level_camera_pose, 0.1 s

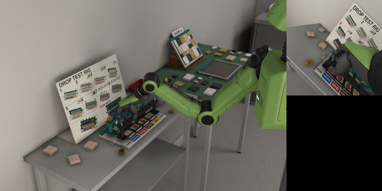R -72 854 1366, 1 100 0, -94 1 33, 37, tips 15 22 124, 23 73 125, 6 73 125, -10 41 65. Base. Camera 972, 0 47 88, 100 0 0
R482713591501600500406501533037t500500500i500500500m500500500r500500500 B500500500

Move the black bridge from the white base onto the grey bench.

R483713592500600500406500533040t500498500i500501500r500500501 B469501463
